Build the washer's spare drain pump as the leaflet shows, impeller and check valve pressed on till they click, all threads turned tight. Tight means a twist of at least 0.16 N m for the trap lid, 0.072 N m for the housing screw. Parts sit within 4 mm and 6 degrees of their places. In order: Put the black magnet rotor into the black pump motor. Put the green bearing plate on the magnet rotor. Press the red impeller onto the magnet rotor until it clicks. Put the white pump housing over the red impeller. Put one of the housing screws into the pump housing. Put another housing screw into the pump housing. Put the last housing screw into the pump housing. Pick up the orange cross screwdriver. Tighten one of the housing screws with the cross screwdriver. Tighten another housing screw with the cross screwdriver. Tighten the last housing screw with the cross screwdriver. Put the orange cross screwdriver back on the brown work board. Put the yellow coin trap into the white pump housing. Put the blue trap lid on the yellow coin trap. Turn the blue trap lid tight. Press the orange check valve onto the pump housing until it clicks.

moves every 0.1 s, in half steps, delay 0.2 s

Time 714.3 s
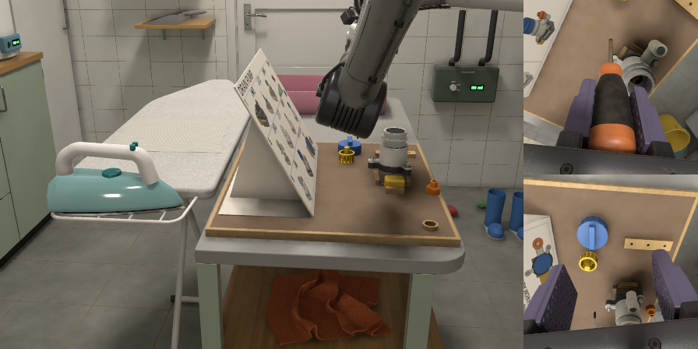C522 R563577610500600500599500515070e642515593 L555565555494599513592500540029e530555481

L511502497487416489500e470472522
L513506487492416493500e482488505
L512508481497416497500e489500494
L514512481500420500500e490502493
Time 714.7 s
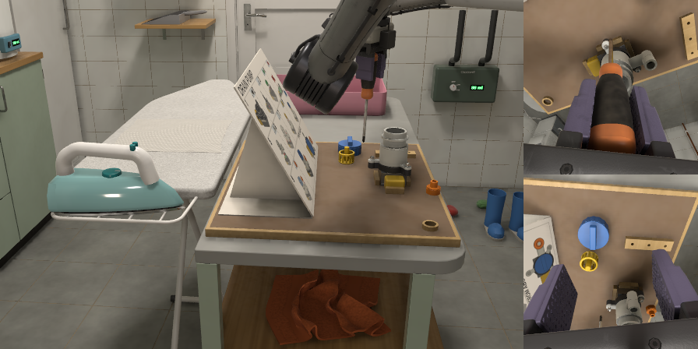C522 R563577610500600500599500515070e641515593 L557565555499600500552500586029e522548487

L515516486500428500500e485498495
L511516491500446500500e482492498
L506514496500464500500e483492501
L503510499501482498500e489494501
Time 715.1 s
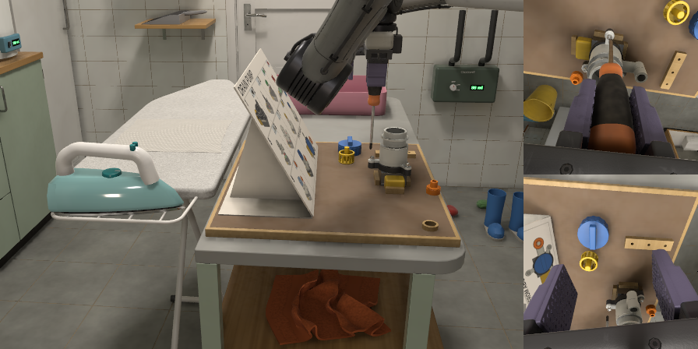C522 R563577610500600500599500515070e641515593 L560568552500600500502500600029e520548485

Le496498501
L500500500500498500500
hold
hold
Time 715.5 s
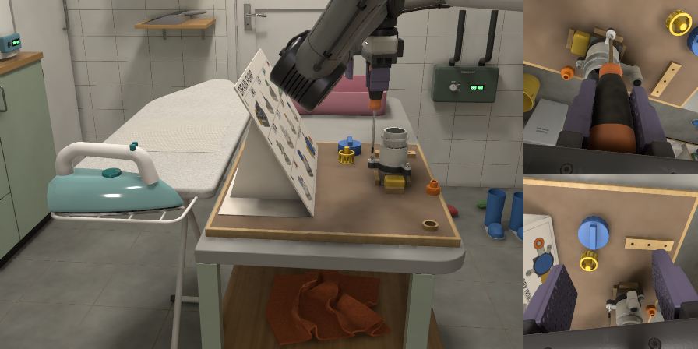C522 R563577610500600500599500515070e641515593 L560570552500600500494500600029e518547485

L499502502
L500508500e491492501
L500510500e484490503
L500508500e484490503
L500506500e488490505
